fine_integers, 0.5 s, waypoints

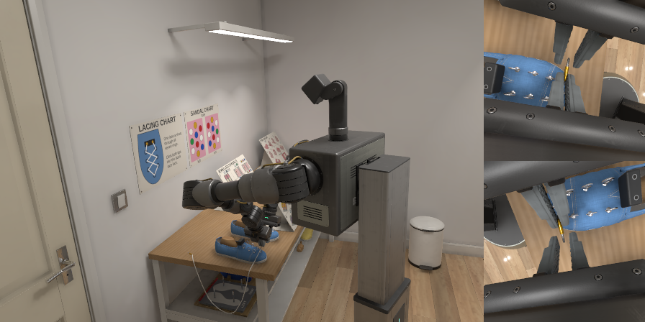R 449 -44 79, 0 31 -95, 96 26 9, 17. L 439 -7 79, 20 -46 -86, -96 -26 -8, 5. Base. Camera -528 1070 852, 68 -69 -25, -73 -68 -7
44944,-4404,7880,-17634,-23374,-3803,1712,43889,-705,7859,22179,-17360,6673,461,0,0,0

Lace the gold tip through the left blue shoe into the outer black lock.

46323,-7122,8240,-17363,-22768,-4944,3612,44037,1587,16657,22172,-17367,6710,13,1,-1,7
